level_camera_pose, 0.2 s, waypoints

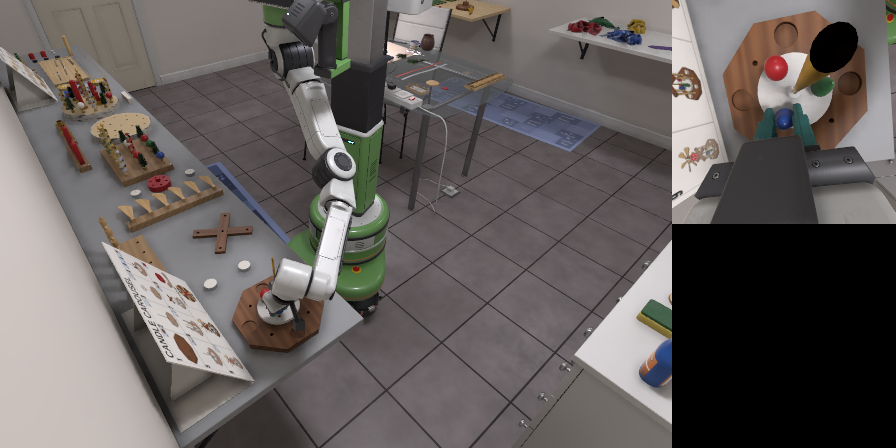R -150 881 666, -25 91 33, 78 -1 63, 26. Base. Camera 1718, 0 66 75, 100 -1 0
R462720416475591533578499563026 B500500500

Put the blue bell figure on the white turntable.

R462722416474591533578499563000
